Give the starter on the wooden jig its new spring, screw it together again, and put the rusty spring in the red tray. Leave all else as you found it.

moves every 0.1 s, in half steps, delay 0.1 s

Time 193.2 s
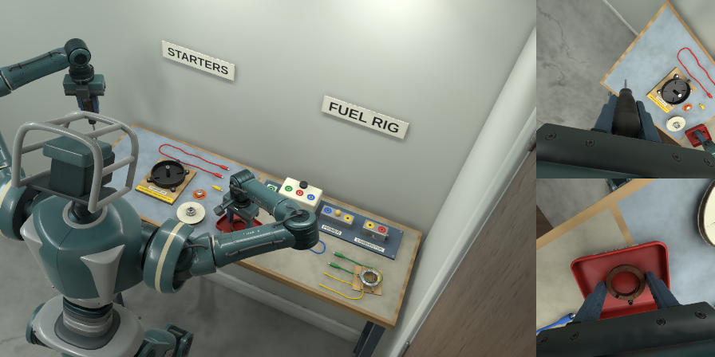C548 R507847509500600500420500561064e545768449 L386783563500600498600500508029e324744525

hold
R500476500
R506454499500498500509
R530448487500492500500
R561458473500484500500
R591468460500468500500
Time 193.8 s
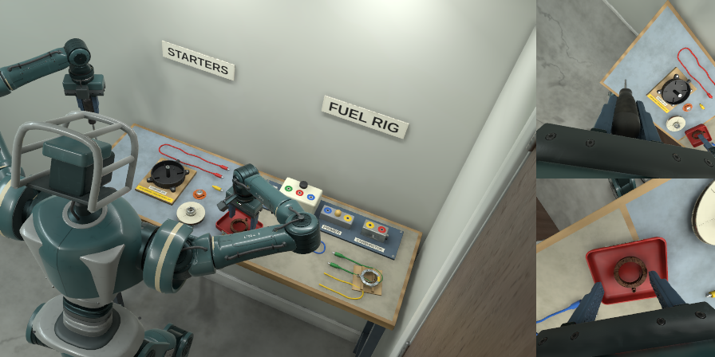C548 R513838506500600500417500556073e546767441 L386783563500600498600500508029e323745525

R608474454500452500500
R614478451498434499500
R618482449498422499500
R615486449498418499500
R614486451498416499500
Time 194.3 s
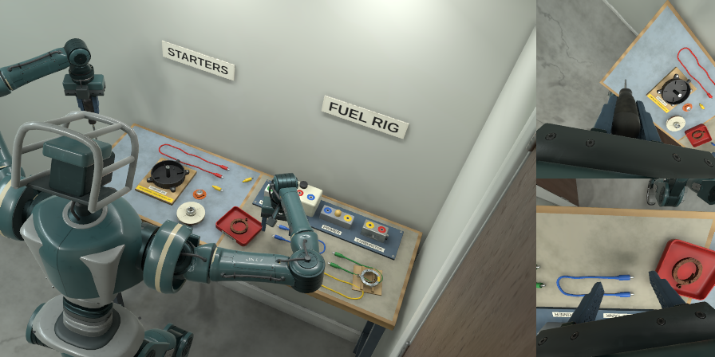C548 R542833493499600500400499501073e547775419 L386783563500600498600500508029e323745525

R617486450498414499500
R617488450500414500500
R615490449500416500500
R615492449499416497500
R615494449499416497500
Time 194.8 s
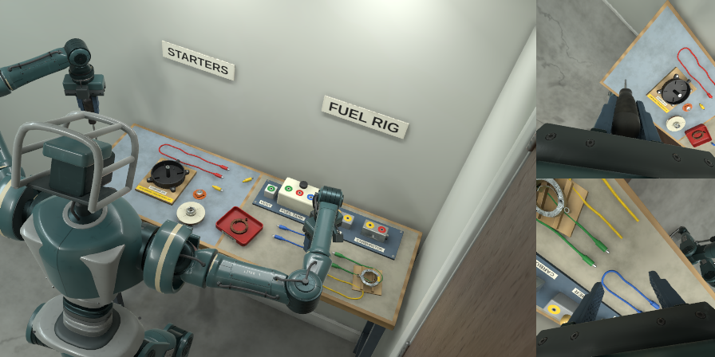C548 R572830480499600500427500432073e545779410 L386783563500600498600500508029e324745525

R617494450498416499500
R617498450498426499500
R613500453498438499500
R600508458498456499500e506478538 Le500498500
R580514469499472497500
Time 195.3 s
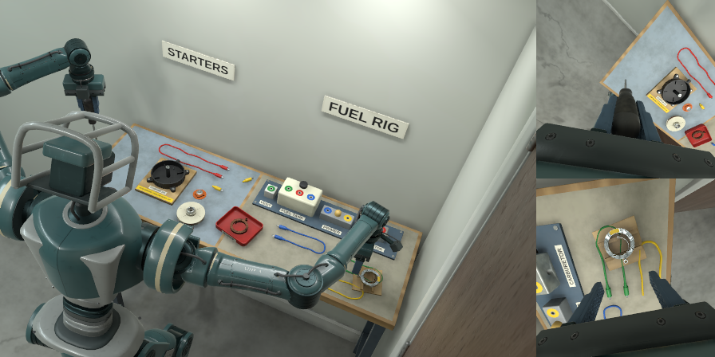C548 R600830467498600500477499403073e546777416 L386783563500600499600500508029e323744525

R547516483
R518518495499496497500
R503510502
hold
hold
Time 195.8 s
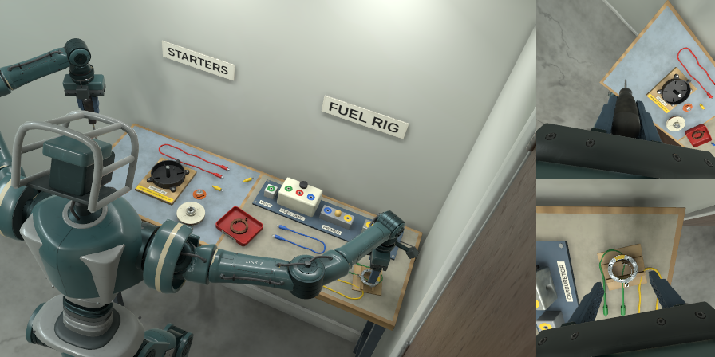C548 R606833464500600500483500402073e547775419 L386783563500600498600500508029e323744525

hold
hold
hold
R501500503
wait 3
R502508501
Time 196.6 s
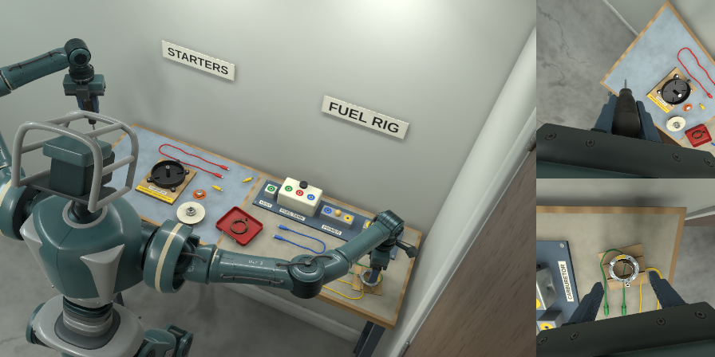C548 R606833465500600500483500402073e547775419 L386783563500600498600500508029e323744525

R504520501
R506534502
R507546500499498502500
R504546501
R503540499500500500500
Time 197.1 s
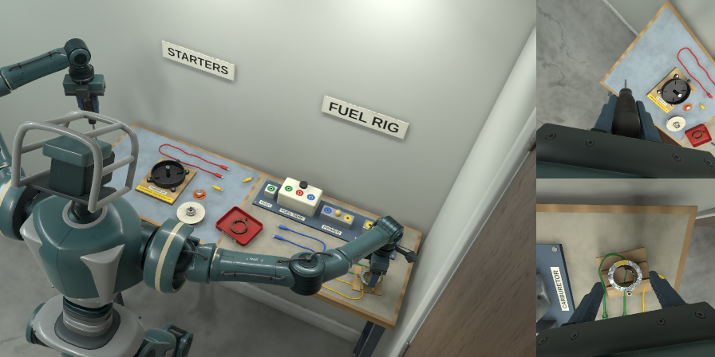C548 R608842465499600499483499401073e547776423 L386783563500600498600500508029e323744525

R500528500
R500518500
hold
hold
R500502500500500500494
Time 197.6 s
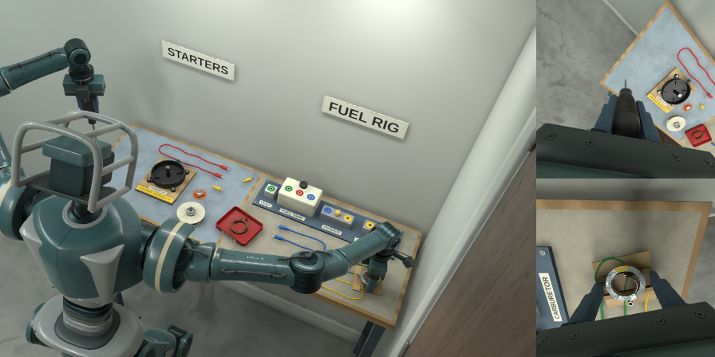C548 R608846465500600500483500401073e547777423 L386783563500600498600500508029e323744525

hold
hold
R501502498500500500494
hold
R501502498499500502494
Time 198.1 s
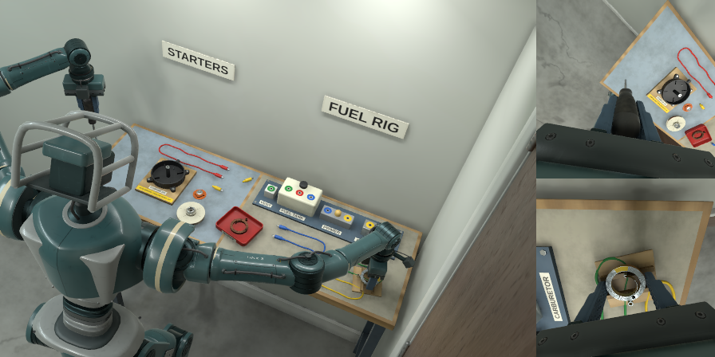C548 R608846465500600501483501401061e547777423 L386783563500600498600500508029e323744525

hold
R500502500498500499500
hold
R498502499500500500494
hold
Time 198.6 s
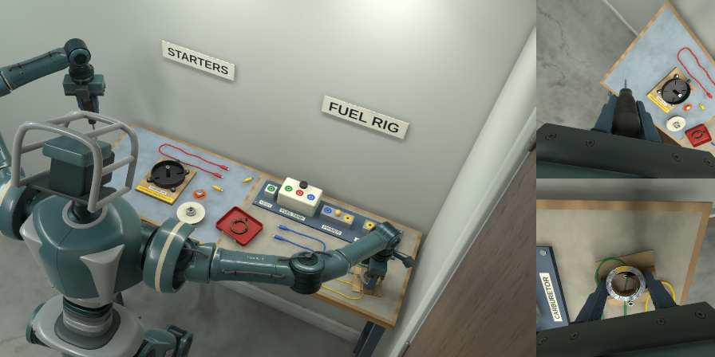C548 R608846465500600500483500401059e547777423 L386783563500600498600500508029e323744525

hold
hold
R500482500
R496464502
R472460517500502500500
R440466532500506500500
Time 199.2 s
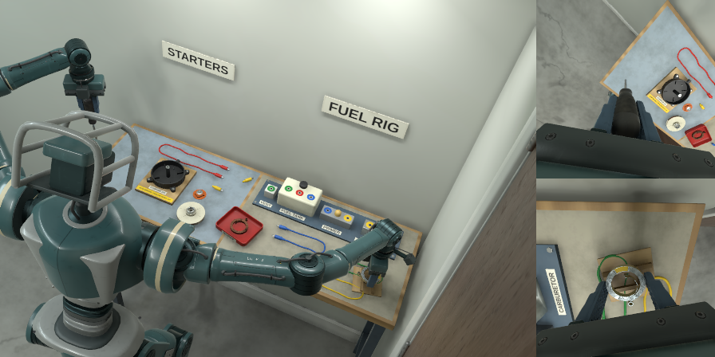C548 R607841466500600500483500401059e547777422 L386783563500600498600500508029e323744525

R414474551500510500500
R397480557500516500500
R391482562501522503500
R387484562501528503500
R387488565502534501500
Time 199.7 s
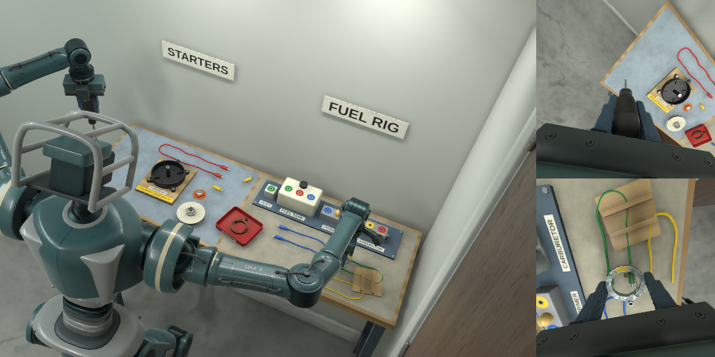C548 R583835479500600500469500405059e546778414 L386783563500600498600500508029e324744525

R389490563502540501500
R387490562501544503500
R390490561501544503500
R389490563501544503500e503476553
R390490561502544501500e502470554
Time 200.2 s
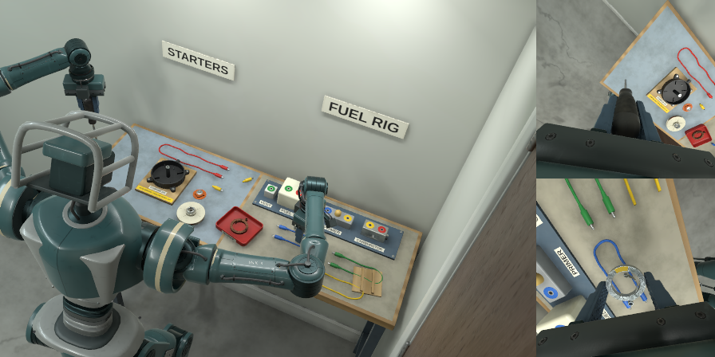C548 R554832496500600500438500422059e547776420 L386783563500600498600500508029e323744525

R390490561502544501500
R387494562499546502500
R389494563499546502500
R387492562502546501500e483470590
R388492560502546501500e479468587
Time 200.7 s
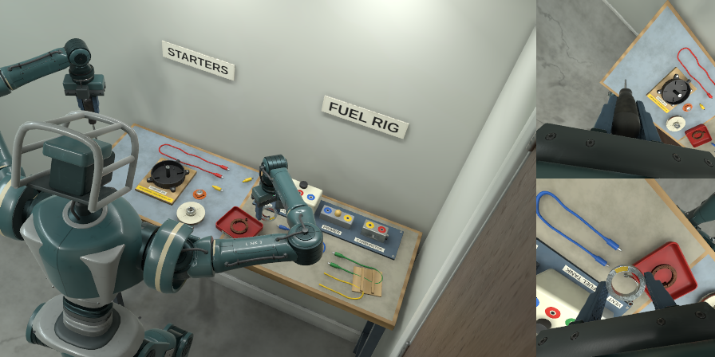C548 R523830514500600500410499456059e546767443 L386783563500600498600500508029e324744525

R390492561502544501500e471470591
R390494561502544501500
R390494561502546501500
R390494561502546501500
R390494561500544500500
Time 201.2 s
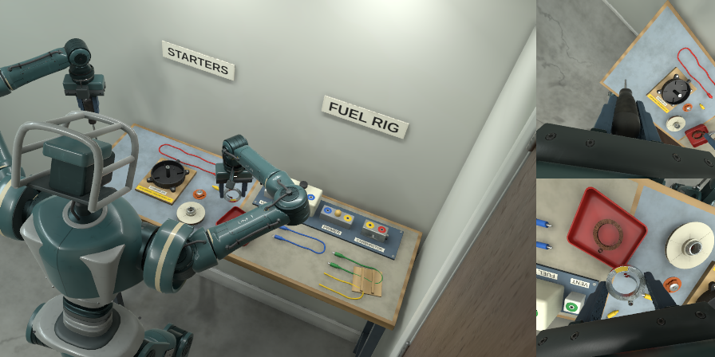C548 R497829528499600500400500491059e538762463 L386783563500600499600500508029e324744525

R390496561500542500500e427482591
R391496560502542501500e420482584
R391496560502538501500
R390498561502532501500
R390500561502524501500
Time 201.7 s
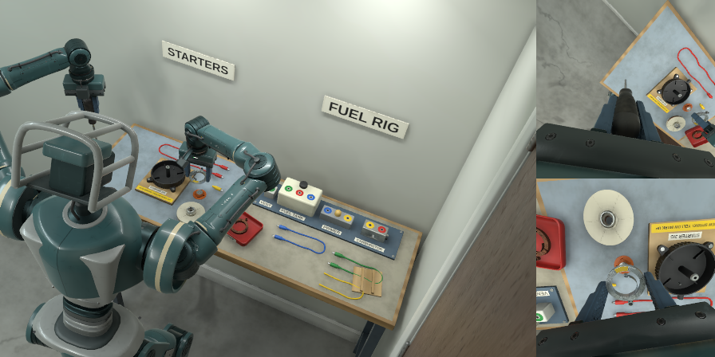C548 R468828544500600500404500527059e519758487 L386783563500600499600500508029e324744525

R392504561500520500500
R409508550500514500500
R427512538502508501500
R460514524
R486514510
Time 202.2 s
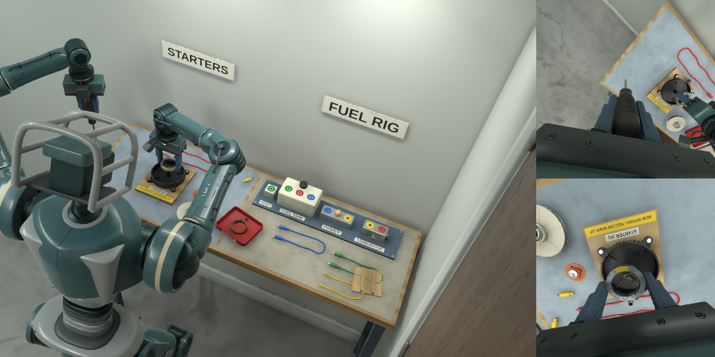C548 R444830557500600500408500540059e495761502 L386783563500600498600500508029e323744525

R502510501
hold
hold
hold
hold
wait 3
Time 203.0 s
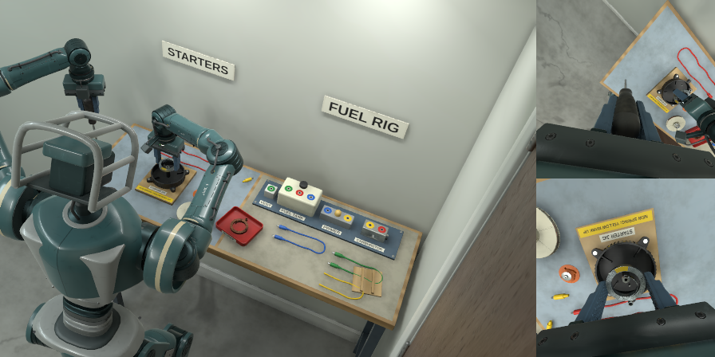C548 R444831558499600501408499540059e494763502 L386783563500600498600500508029e323744525

R500500500
R500504500498500499500
R500508500
R498510499
R500512500
R500512500
R500510500
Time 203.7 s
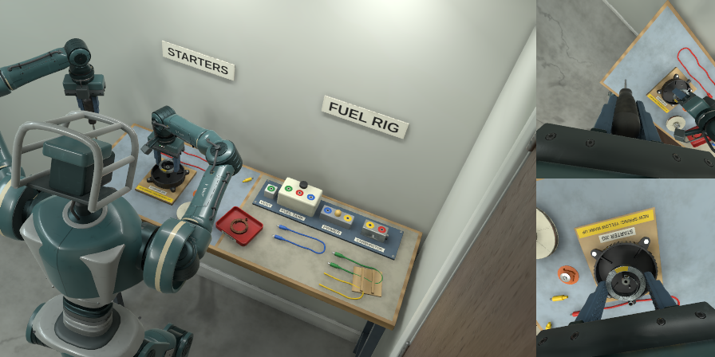C548 R444834558500600500408500540059e493764503 L386783563500600498600500508029e323744525

R498510499
R498510499
R500510500
R500510500
R500510500
